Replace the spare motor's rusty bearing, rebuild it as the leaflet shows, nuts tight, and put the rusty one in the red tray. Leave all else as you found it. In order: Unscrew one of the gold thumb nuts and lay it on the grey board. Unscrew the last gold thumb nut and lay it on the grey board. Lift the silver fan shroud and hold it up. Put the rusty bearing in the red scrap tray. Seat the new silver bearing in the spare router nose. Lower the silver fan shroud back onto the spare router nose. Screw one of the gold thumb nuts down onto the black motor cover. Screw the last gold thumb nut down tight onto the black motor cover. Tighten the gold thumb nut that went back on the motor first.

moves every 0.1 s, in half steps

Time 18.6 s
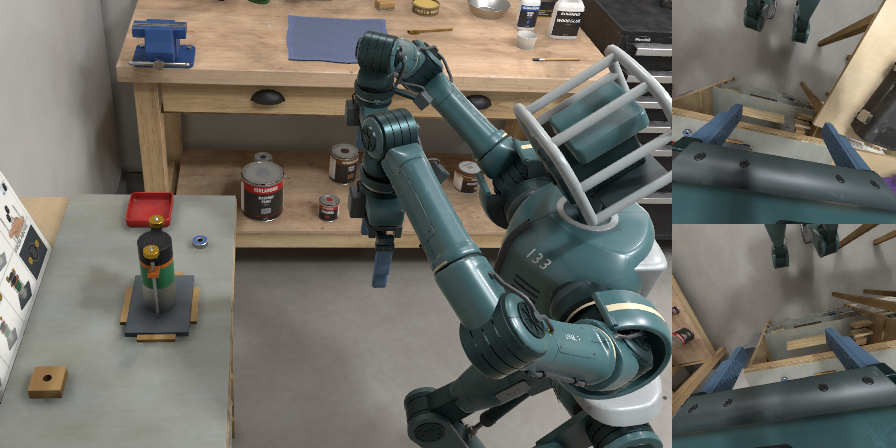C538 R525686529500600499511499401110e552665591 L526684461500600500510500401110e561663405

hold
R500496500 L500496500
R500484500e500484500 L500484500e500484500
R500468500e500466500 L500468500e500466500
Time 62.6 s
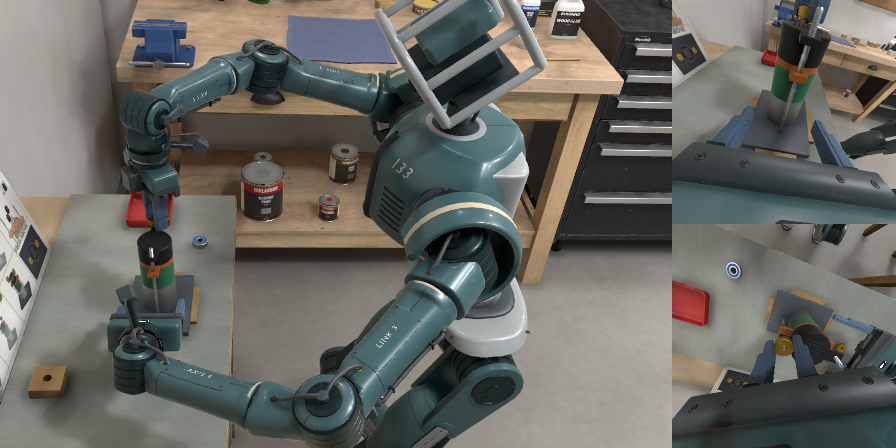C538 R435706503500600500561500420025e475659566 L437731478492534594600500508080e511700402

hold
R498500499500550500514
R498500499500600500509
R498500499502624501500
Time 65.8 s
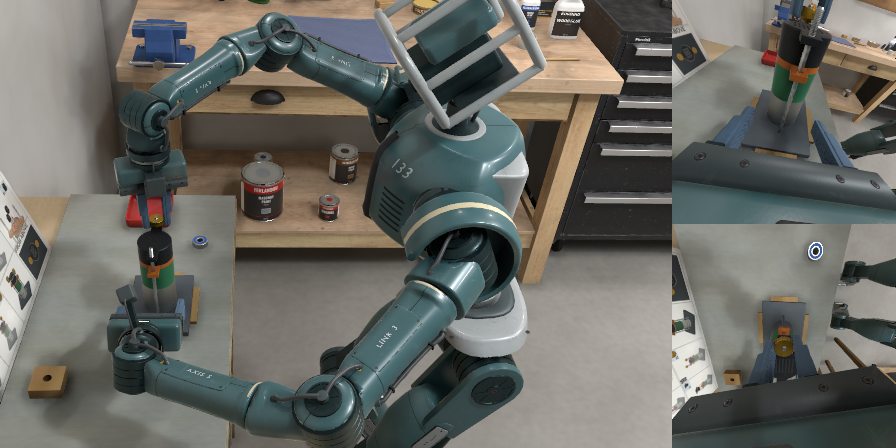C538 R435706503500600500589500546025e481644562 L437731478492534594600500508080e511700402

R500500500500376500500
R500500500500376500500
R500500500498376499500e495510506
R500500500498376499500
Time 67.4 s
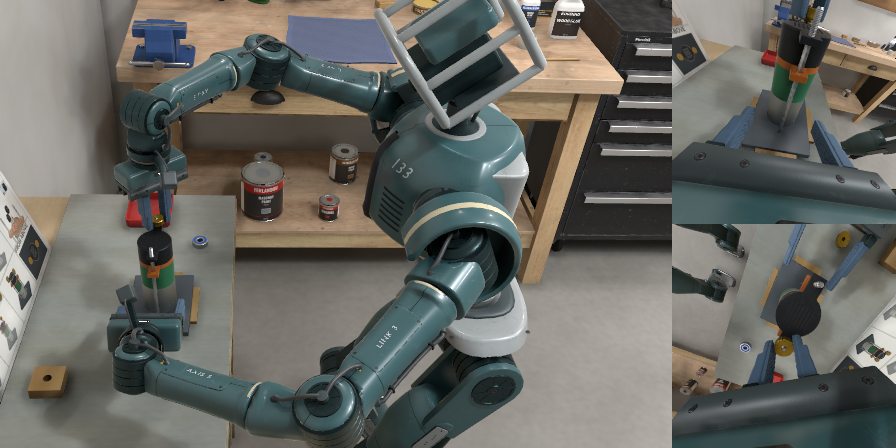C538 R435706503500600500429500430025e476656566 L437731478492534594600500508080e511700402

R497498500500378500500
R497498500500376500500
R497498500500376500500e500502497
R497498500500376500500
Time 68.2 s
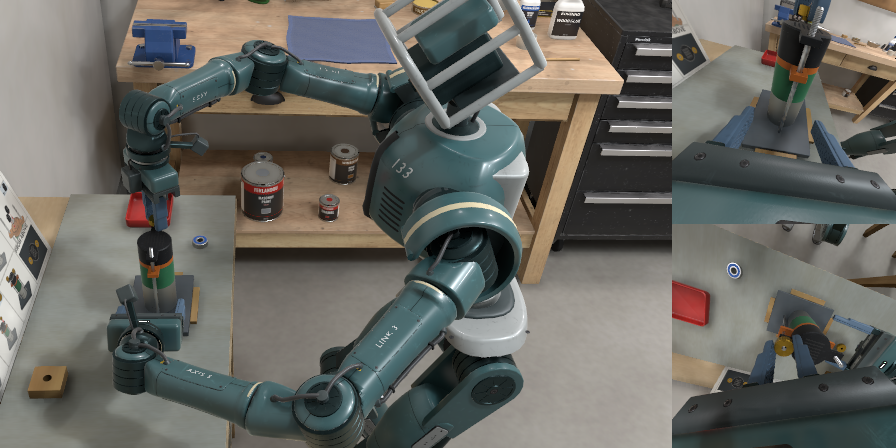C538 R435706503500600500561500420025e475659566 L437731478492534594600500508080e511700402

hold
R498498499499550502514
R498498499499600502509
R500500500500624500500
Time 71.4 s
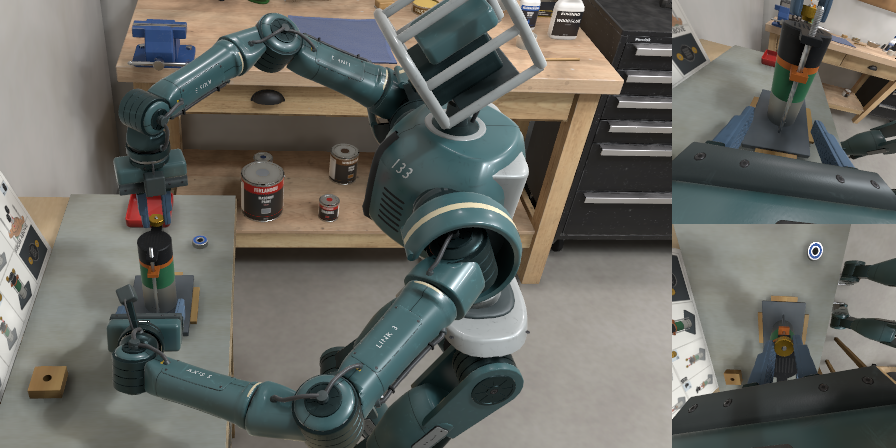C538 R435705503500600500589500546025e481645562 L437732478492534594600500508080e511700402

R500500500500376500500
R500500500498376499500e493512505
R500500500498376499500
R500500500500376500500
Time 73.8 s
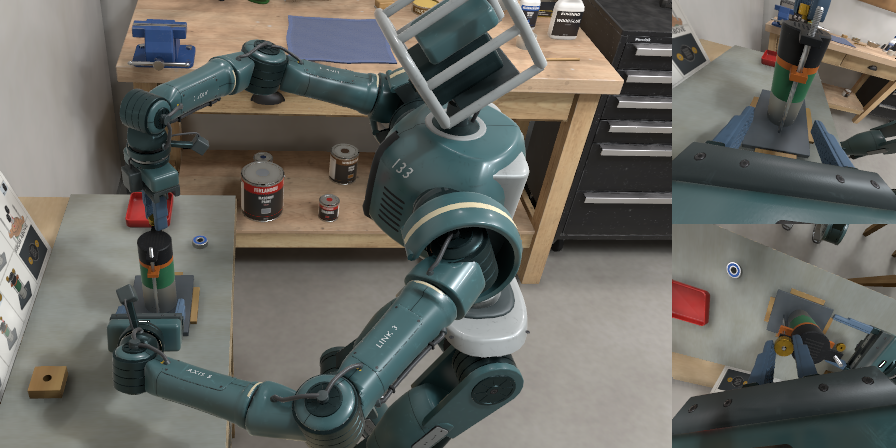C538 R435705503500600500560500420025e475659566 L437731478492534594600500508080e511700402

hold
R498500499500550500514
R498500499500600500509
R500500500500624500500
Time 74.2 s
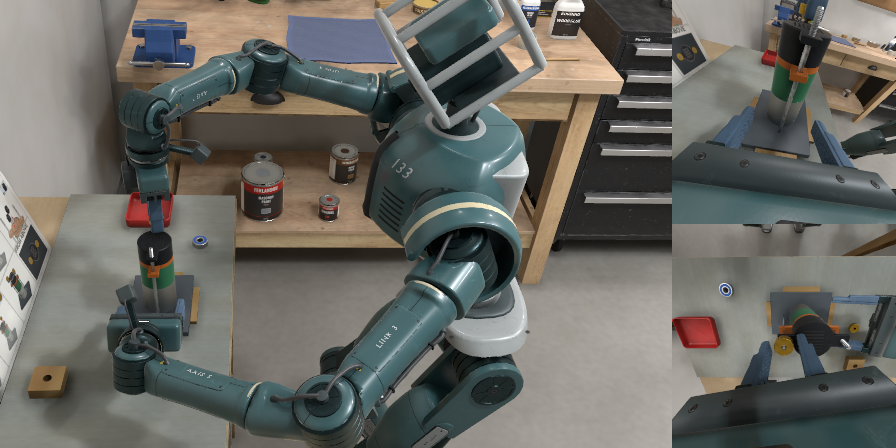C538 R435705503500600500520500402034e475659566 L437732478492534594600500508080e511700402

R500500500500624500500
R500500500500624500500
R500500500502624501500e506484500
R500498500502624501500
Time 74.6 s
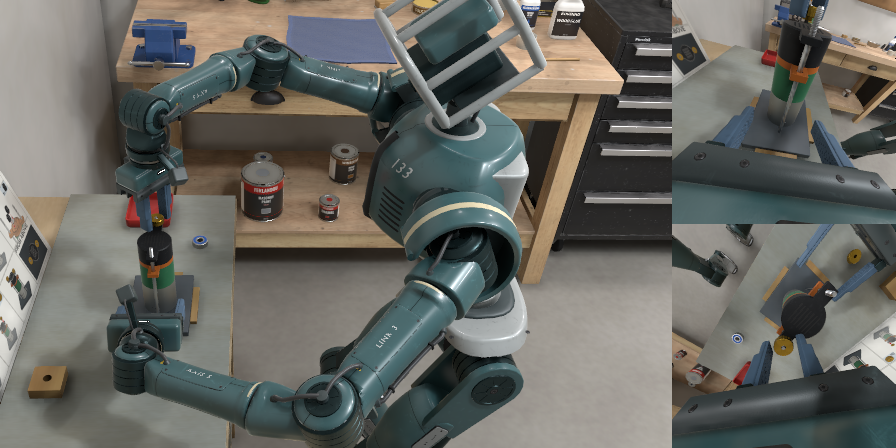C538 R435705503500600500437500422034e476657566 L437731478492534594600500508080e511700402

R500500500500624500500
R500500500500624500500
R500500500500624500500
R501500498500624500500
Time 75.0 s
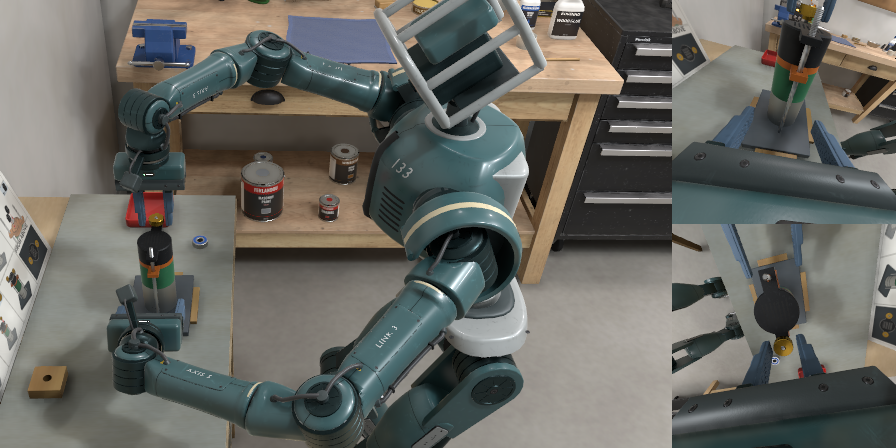C538 R435705503500600500400500500034e477654565 L437731478492534594600500508080e511700402

R500500500502624501500
R500500500502624501500
R500500500502624501500e508482497
R500500500500622500500
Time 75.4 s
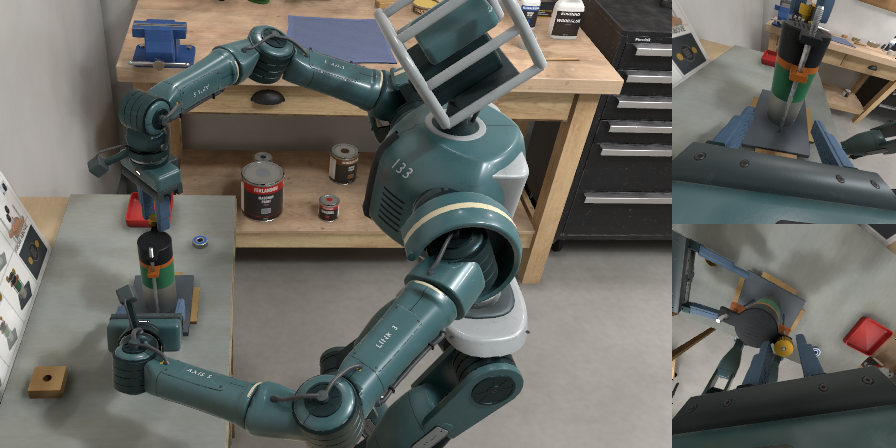C538 R435705503500600500437500578034e478652565 L437732478492534594600500508080e511700402

R500500500500624500500
R500500500500624500500
R500500500502624501500
R500498500502624501500
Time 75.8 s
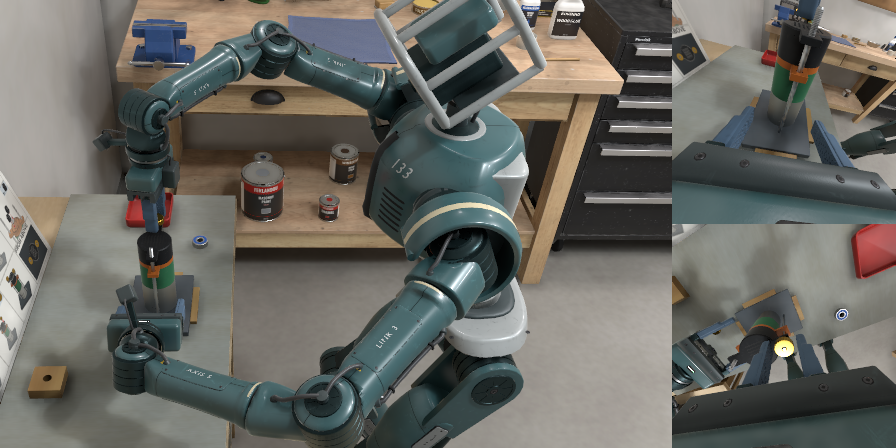C538 R435705503500600500520500598034e479649564 L437731478492534594600500508080e511700402

R500500500502624501500
R500500500500622500500e509480492
R500500500500622500500
R500500500500624500500
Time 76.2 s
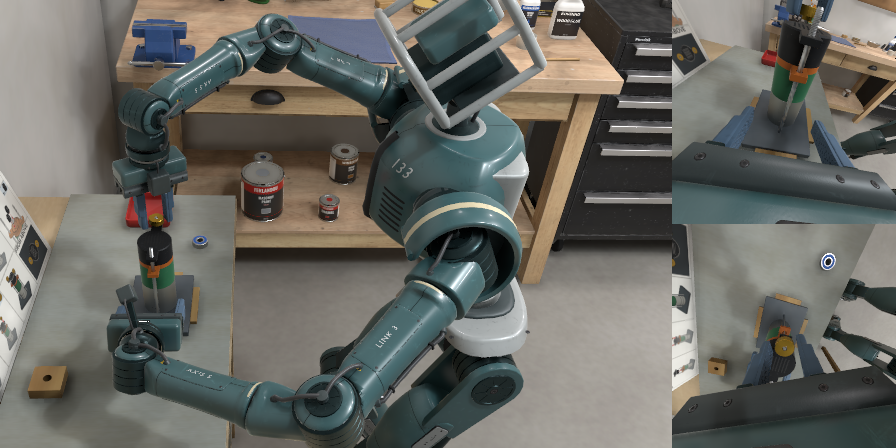C538 R435705503500600500588500547034e481645563 L437731478492534594600500508080e511700402

R500500500500624500500
R500500500500624500500
R502500501500608500487
R502500501500526500500
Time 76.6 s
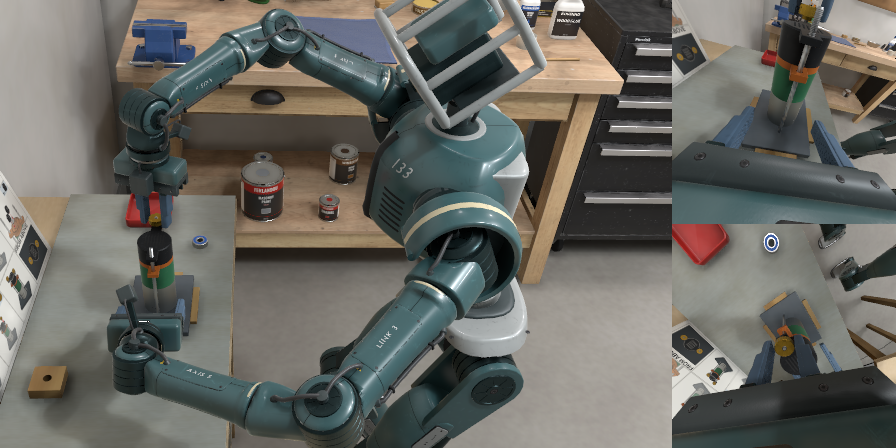C538 R435705503500600500596500471025e482642561 L437731478492534594600500508080e511700402

R500500500500434500500
R498500499500386500500
R498500499500376500500
R498500499500376500495
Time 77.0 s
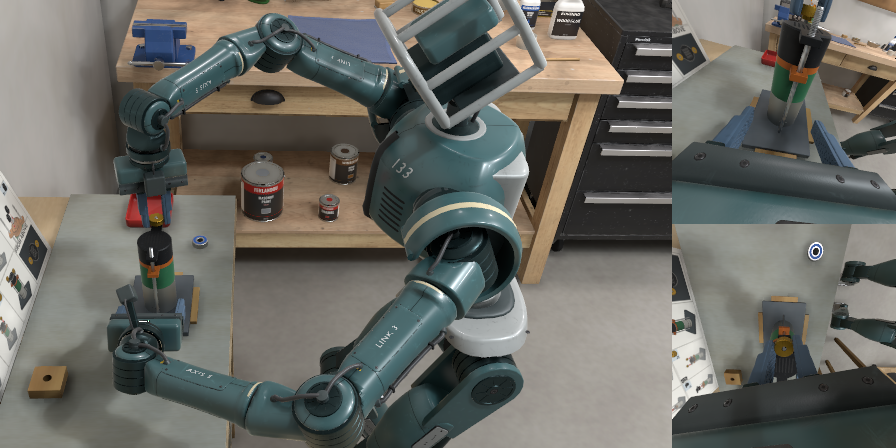C538 R435705503500600500589500546025e481645563 L437731478492534594600500508080e511700402

R500500500498374499500
R500500500498374499500e495512506
R500500500500376500500
R500500500500376500500
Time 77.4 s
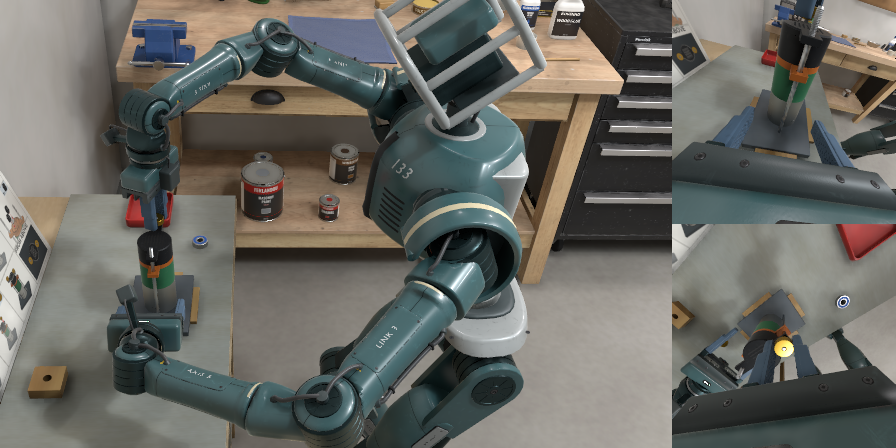C538 R435705503500600500530500595025e479648564 L437732478492534594600500508080e511700402

R500500500498376499500
R500500500498376499500
R500500500500376500500
R500500500500374500500
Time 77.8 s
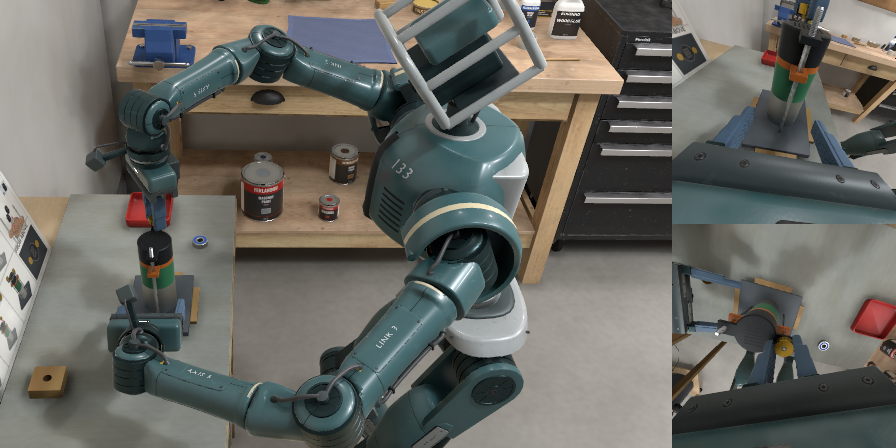C538 R435705503500600500436500577025e478651565 L437731478492534594600500508080e511700402

R500500500498376499500
R500500500498376499500e497506503
R500500500498376499500
R500500500500376500500
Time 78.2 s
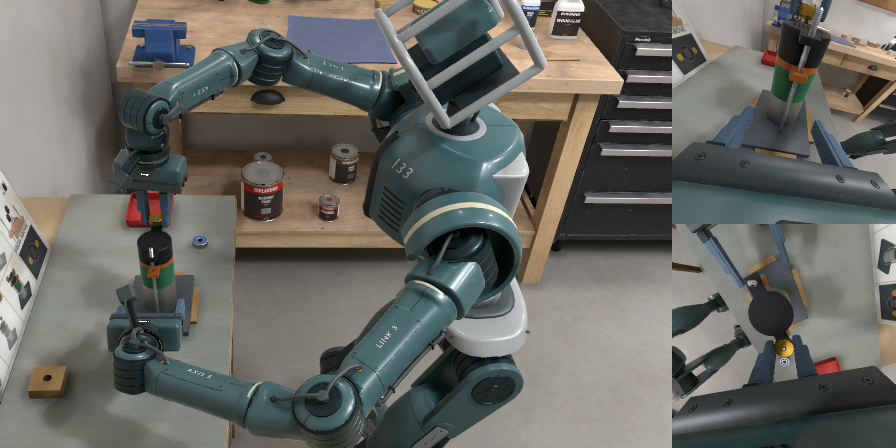C538 R435705503500600500400500510025e477653565 L437731478492534594600500508080e511700402

R500500500500376500500
R500498500500376500500
R499498502498384499500
R499496502500424500500
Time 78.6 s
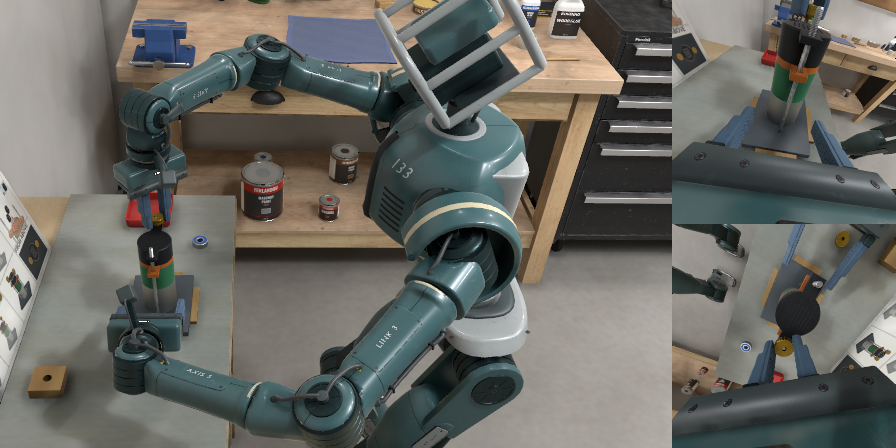C538 R435705503500600500434500425025e476656566 L437731478492534594600500508080e511700402

R499494502500470500500
hold
hold
hold
R500482500
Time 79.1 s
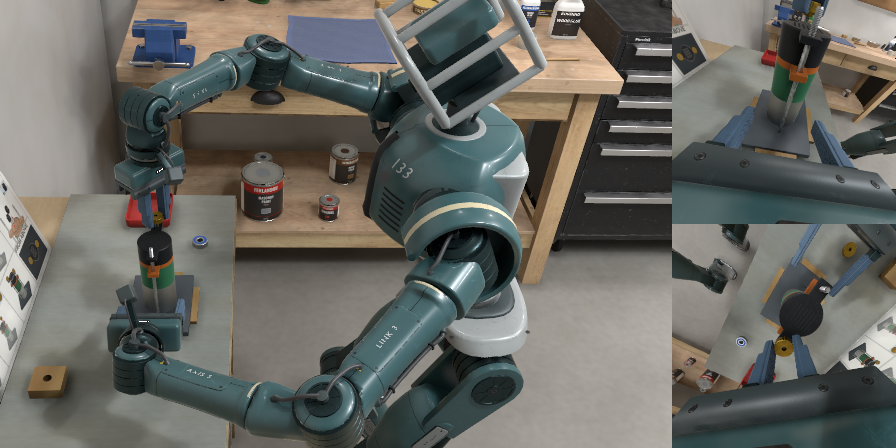C538 R435704503500600500438500421025e476656566 L437731478492534594600500508080e511700402

R499464502500502500500
R495452509500514500500
R492456522500534500500
R482470542500568500500
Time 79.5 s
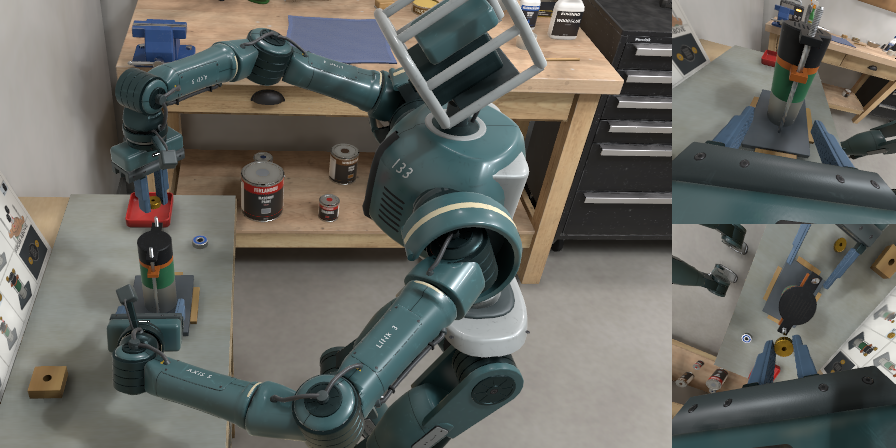C538 R434696505500600500430500429025e477652566 L437731478492534594600500508080e511700402

R473488561500596500500
R471502570500610500500
R471508570502612501500e503490545
R473518564502614501500e504494541
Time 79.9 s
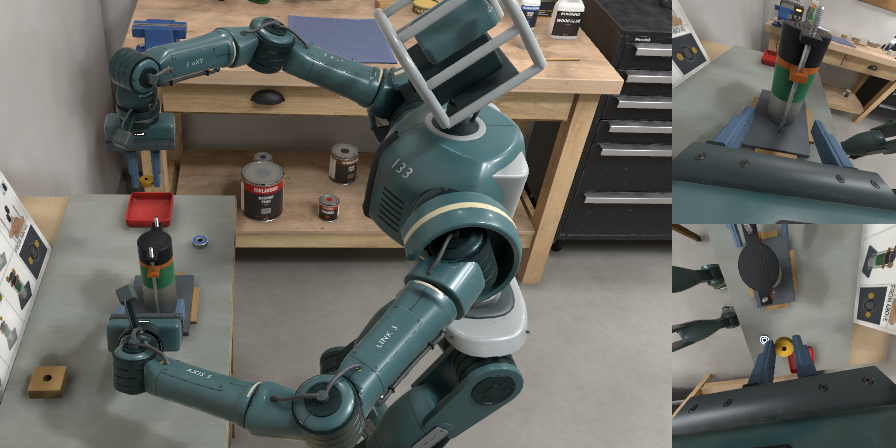C538 R428695518500600500400500495025e478651574 L437731478492534594600500508080e511700402

R477534557500612500500e500502537 L500500503500500500496
R482564545500608500500 L498504514
R485586535500602500500 L498508530
R491604519500590500500 L499514544e483504517
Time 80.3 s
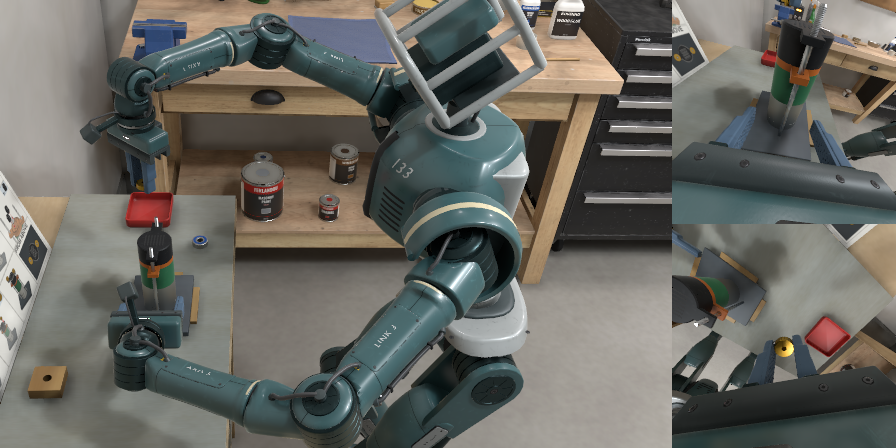C538 R424707528500600500425500566025e477654582 L437732481492534594600500509076e510701403

R496608507500576500500 L498514554e480504520
R500612500502568501500 L498512554
R501610498502564501500 L497508548
R501596498500556500500 L497504540
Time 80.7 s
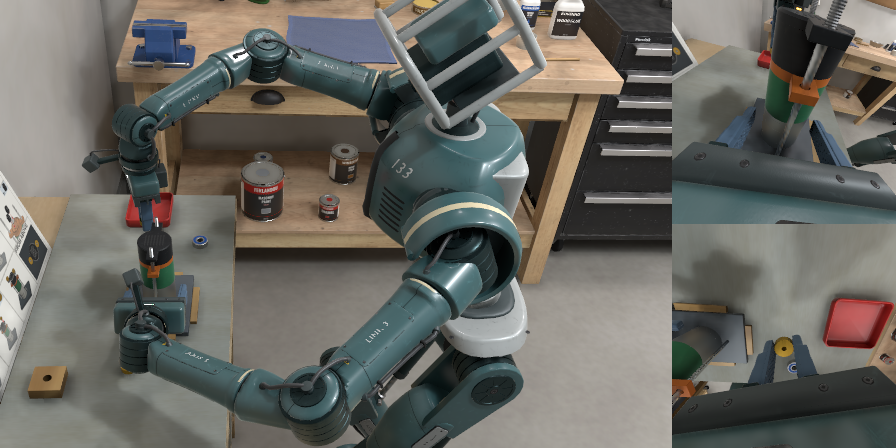C538 R423730529500600500467500595025e475662583 L436735492492534594600500508076e506702407

R500578500500546500500 L498502533500500500470
R499556502500530500500 L498500517
R500538500500516500500
R500524500
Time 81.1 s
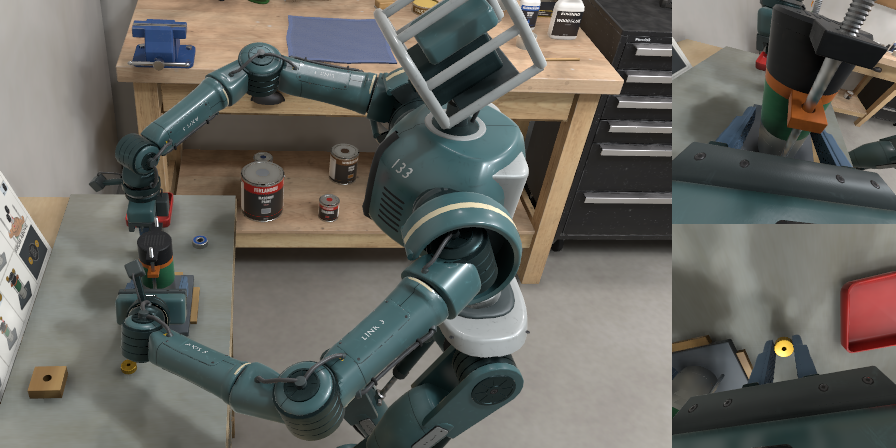C538 R423742529500600500490500599025e474669582 L436735496492534594600500508076e504703409

R501520498 L500500500
R500512500
hold
hold
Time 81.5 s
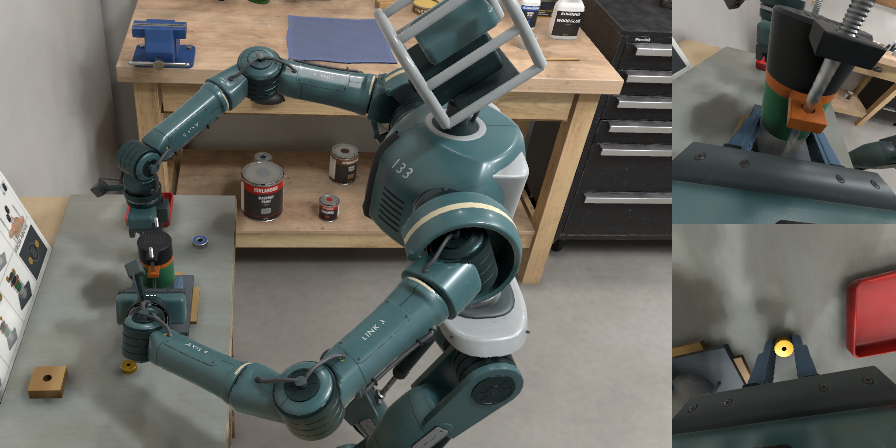C538 R424746529500600500491500600025e473670582 L436735496492534594600500508058e504703409

R500500500
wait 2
R500500500500500500514 L500494500
R500496500 L500488500
R500480500 L500480500
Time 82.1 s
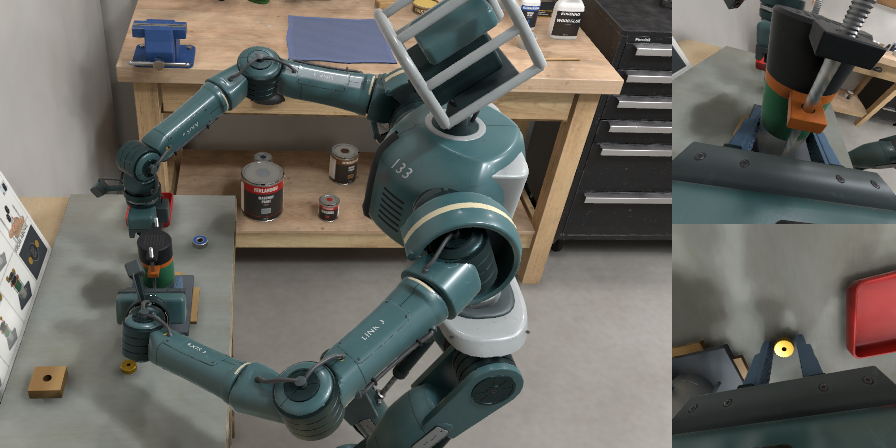C538 R423746529500600500491500600037e473670582 L436735496492535593600500508057e504702409

R504464498500500503504 L500472500
R524456497499500513500 L500466500
R548460497499500523500 L500460500
R566468497497500534500 L501458498
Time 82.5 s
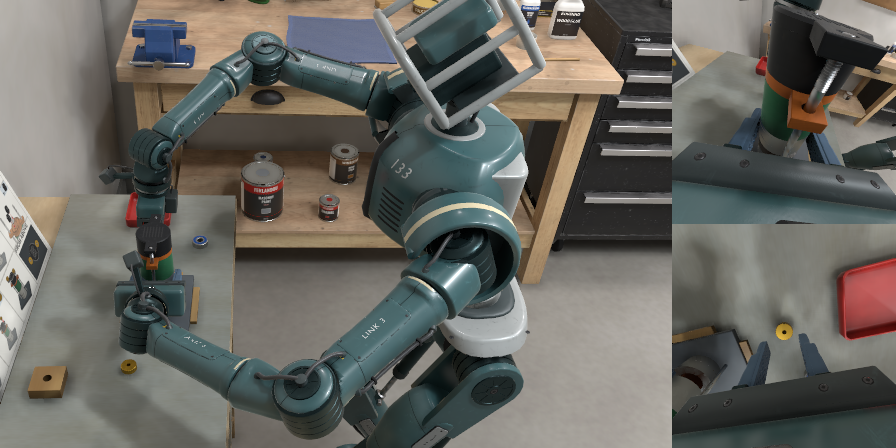C538 R426739529494600500491500600041e475662588 L436730496492535593600500508057e504700408

R580478493497502540500 L503462500
R590482486496500547500 L500466500
R594480478496500553500 L500470500
R580482461495500557500 L501478498
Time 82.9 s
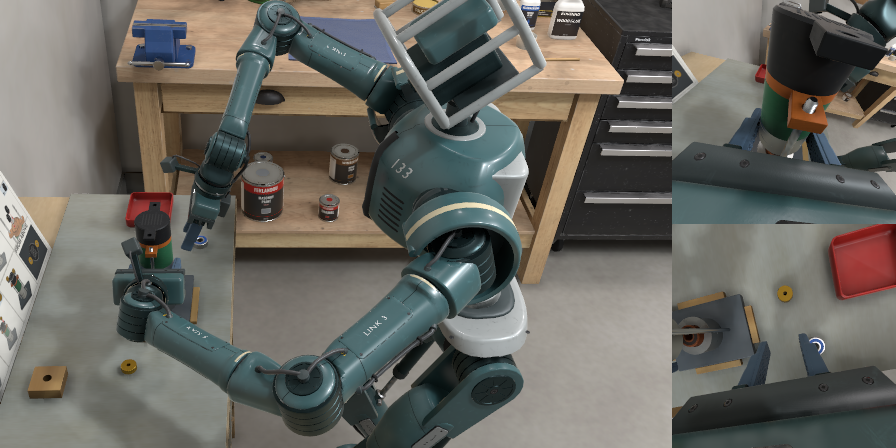C538 R445733526459591497491499600041e481650594 L436723496492535593600500508057e504697407

R558486439495500560500 L501486498
R529490422495500557500e481498385
R507492413494498553500e483516374
R493494411493500550500e489528376
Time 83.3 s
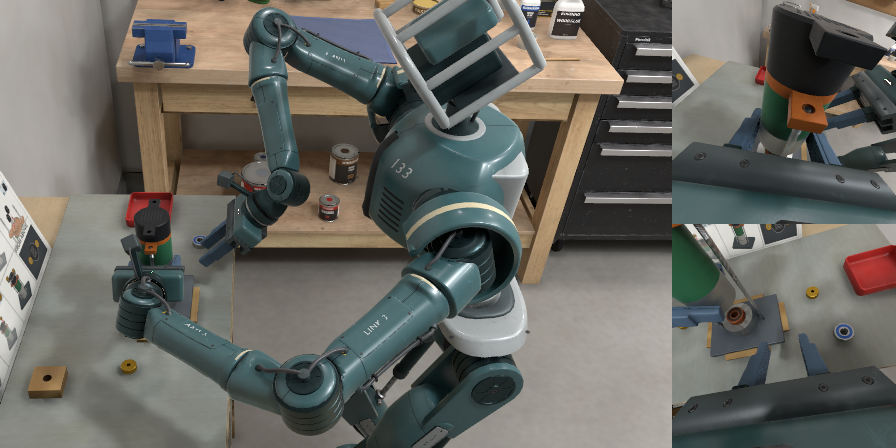C538 R453731513430571494491499600041e478649573 L436722496492535593600500508057e504696407

R489496413496500547500e498538378
R491496425495500539500e505532400
R493496444496498529500
R497498470498500517500
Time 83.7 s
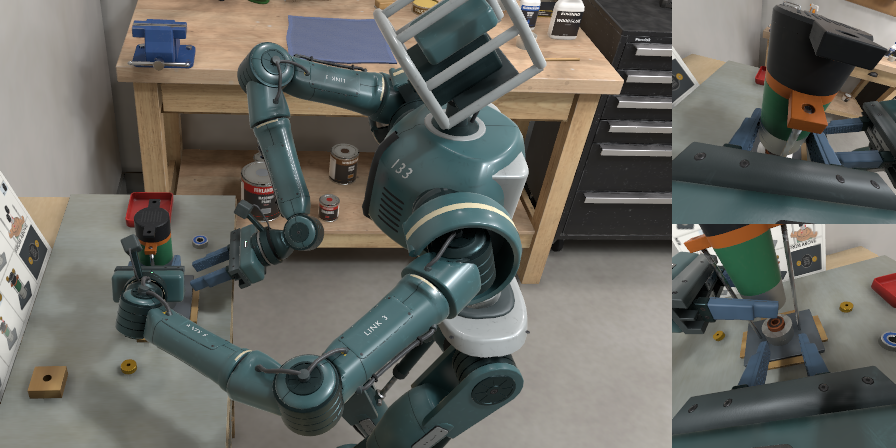C538 R451730497412547492491500600041e479655553 L436722496492535593600500508057e504696407

R499500489
hold
hold
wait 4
L503494500
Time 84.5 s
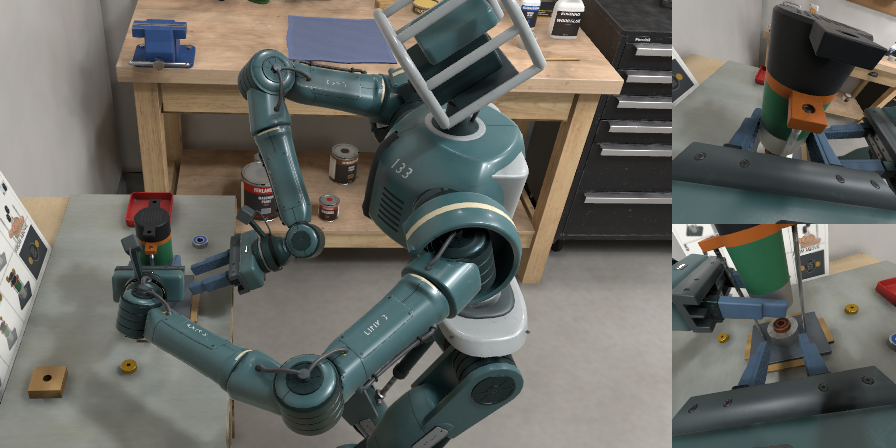C538 R451730494410542492491500600041e479656550 L436722496492535593600500508057e504696407

hold
hold
hold
R486504498
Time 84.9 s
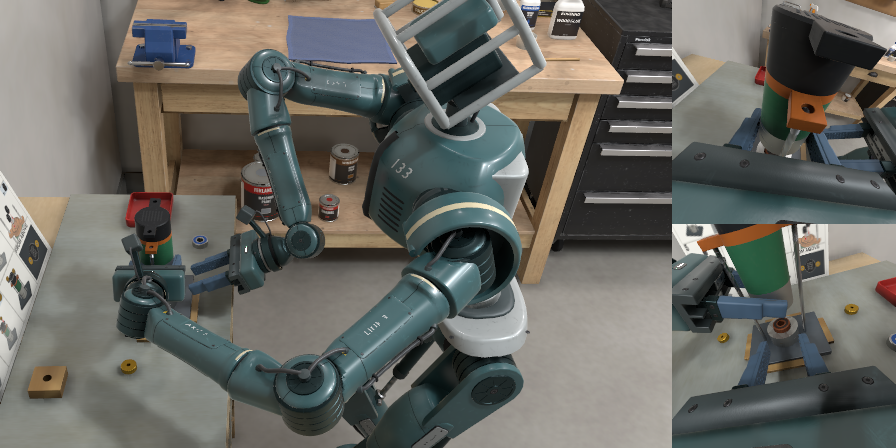C538 R451730494410542492491500600041e479656550 L436722496492535593600500508057e504696407

R467508495
R453512493
R448512492500498500500
R453510493
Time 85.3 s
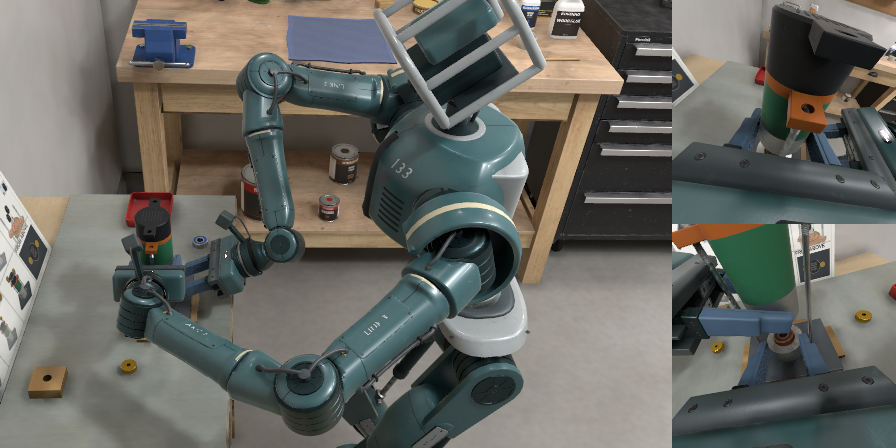C538 R442732493410542492491500600041e478659552 L436722496492535593600500508057e504696407

R459506496e499502502
R467504498
R474502496
R484500500
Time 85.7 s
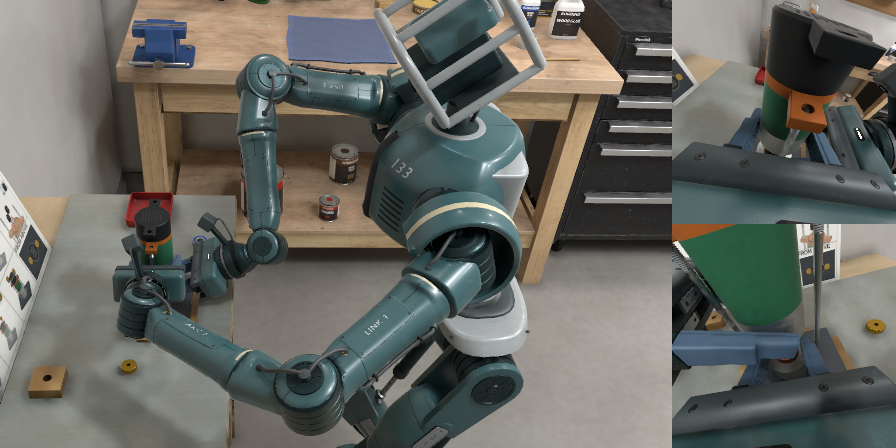C538 R434734492410542491490500600041e478659552 L436722496492535593600500508057e504696407

hold
hold
R503500500500500500483
hold
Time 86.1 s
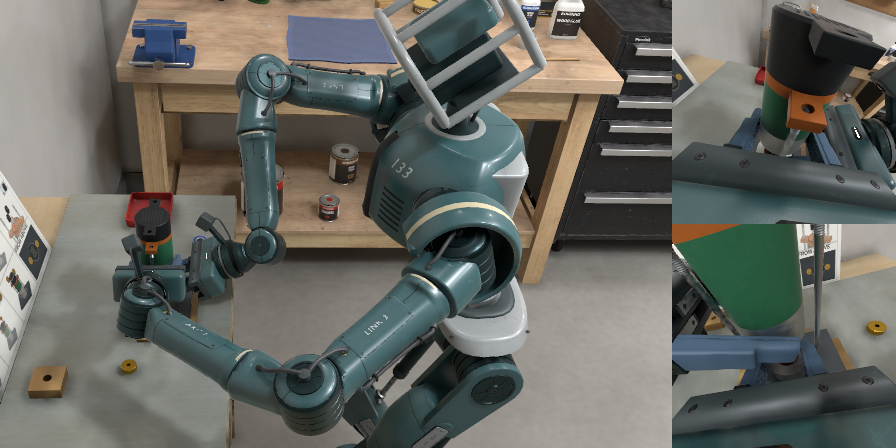C538 R434734492410542491490500600034e477660552 L436722496492535593600500508057e504696407

hold
hold
hold
R500498500500500500492
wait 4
R503498500
hold
